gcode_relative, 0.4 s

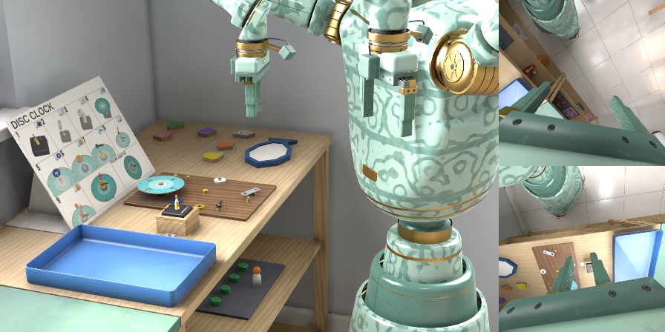R 383 -109 298, 0 1 -100, 62 78 1, 31. L 335 340 394, 0 0 -100, 0 100 0, 110. Base. Camera 1063 1480 825, -36 -86 -36, -92 40 -3

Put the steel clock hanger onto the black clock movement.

T1 G91 G1 X-29.9 Y-69.6 Z-95.5 A0.0 B-0.1 C-41.9 S31.0
T2 G91 G1 X-0.1 Y-0.2 Z0.3
